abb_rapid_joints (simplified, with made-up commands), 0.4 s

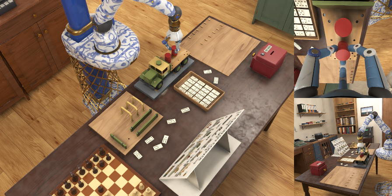R joints 4 29 45 118 -30 44 -89, 392 220 152, 1 0 -100, -85 52 -1, 31, tips 0 -23 146, 20 11 146, -21 12 146. Torso joints 530. Base. Camera 1156 -804 1398, -42 42 -80, 76 65 -6
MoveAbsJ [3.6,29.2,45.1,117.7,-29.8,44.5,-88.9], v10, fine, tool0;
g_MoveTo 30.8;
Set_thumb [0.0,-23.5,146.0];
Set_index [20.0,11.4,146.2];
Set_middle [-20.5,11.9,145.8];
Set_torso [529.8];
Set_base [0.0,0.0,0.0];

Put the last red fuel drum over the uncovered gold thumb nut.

MoveAbsJ [2.8,30.1,44.1,118.0,-30.9,43.4,-88.0], v30, fine, tool0;
g_MoveTo 15.8;
Set_thumb [0.0,-15.9,142.9];
Set_index [8.7,4.7,141.2];
Set_middle [-10.5,6.9,141.7];
